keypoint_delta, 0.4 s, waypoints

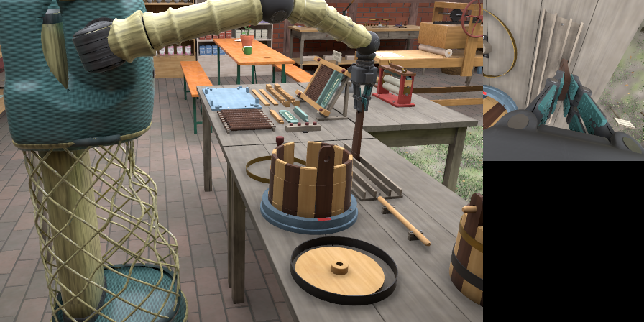R 456 428 1703, 0 100 0, 98 0 18, 11. Base. Camera 666, 0 36 93, 100 -1 0

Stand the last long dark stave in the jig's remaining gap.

R498468498511500503490500498 B500500500
